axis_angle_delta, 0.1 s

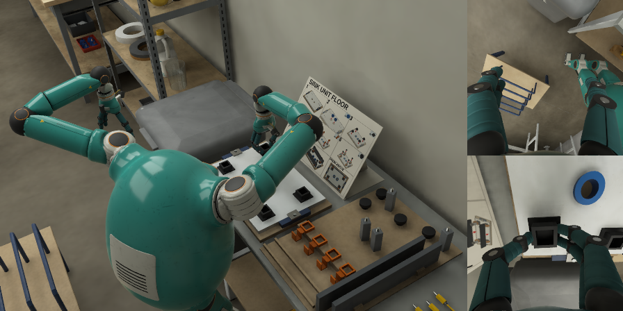R 508 -27 954, -2 1 -100, -90 44 2, 32, tips 0 -25 145, 12 24 146, -12 24 146. L 221 454 1076, 0 0 -100, 0 -100 0, 126, tips 0 75 145, 12 -74 147, -12 -74 147. Base. Camera -747 -825 2158, 61 47 -64, 54 -84 -9

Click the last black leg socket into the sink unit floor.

right position: 1.5 2.9 -0.6; rotation: 0.09 -0.23 -0.97 2.0; gripper: 1.7; thumb: 0.0 1.8 -0.6; index: 0.0 -1.5 -0.5; middle: 0.0 -1.6 -0.5
left position: 0.0 0.0 0.0; rotation: -0.98 -0.22 0.01 0.1
base: 0.0 0.0 0.0
